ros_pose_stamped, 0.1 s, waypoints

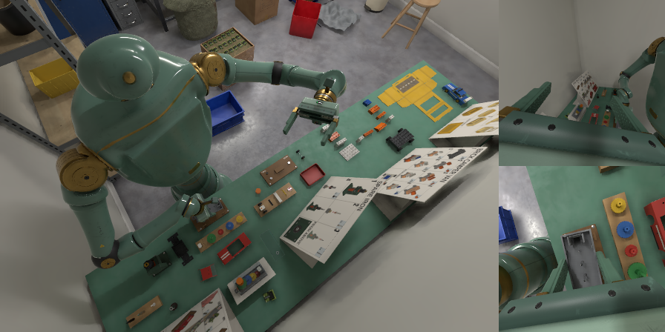R 269 -68 74, 11 30 -95, 94 -34 0, 53. L 438 248 519, 17 -98 -7, -93 -14 -34, 110. Base. Camera 522 -117 1092, -23 30 -93, 76 65 2
right_pose: {position: {x: 0.2688, y: -0.0682, z: 0.0737}, orientation: {x: -0.806, y: -0.569, z: -0.131, w: 0.091}}
right_gripper: {position: 0.0531}
left_pose: {position: {x: 0.4376, y: 0.2485, z: 0.5194}, orientation: {x: 0.469, y: -0.561, z: 0.592, w: 0.340}}
left_gripper: {position: 0.1100}
base: {forward: 0.0000, left: 0.0000, turn_left: 0.000}

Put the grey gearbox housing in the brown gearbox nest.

right_pose: {position: {x: 0.2696, y: -0.0622, z: 0.0539}, orientation: {x: -0.781, y: -0.604, z: -0.127, w: 0.097}}
right_gripper: {position: 0.0400}
left_pose: {position: {x: 0.4373, y: 0.2487, z: 0.5196}, orientation: {x: 0.469, y: -0.561, z: 0.592, w: 0.339}}
base: {forward: 0.0004, left: -0.0002, turn_left: 0.001}
